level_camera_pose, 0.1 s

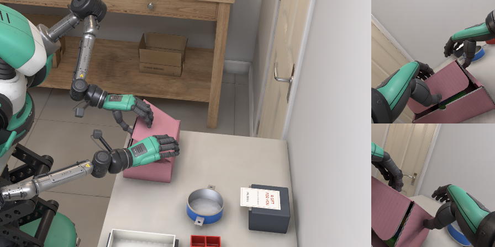R -12 1094 1290, 50 67 54, 73 -67 16, 67, tips 15 7 125, 21 89 125, 4 89 125, -13 90 121, -28 91 109. L -86 1084 1393, 55 83 -7, -83 55 10, 52, tips 15 -13 124, 21 -81 125, 4 -81 126, -13 -82 122, -27 -84 109. Base. Camera 2095, 3 61 79, 100 -6 0
R497773572550567554573433516067t500500500i500500500m500500500r500500500l500500500 L479771598555583493417555510052t500500500i500500500m500500500r500500500l500500500 B500500500

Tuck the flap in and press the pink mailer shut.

R497775573550567554573433516084t498484498r501500500l500501500 L479771598555583493417555510053t502500501m500499500
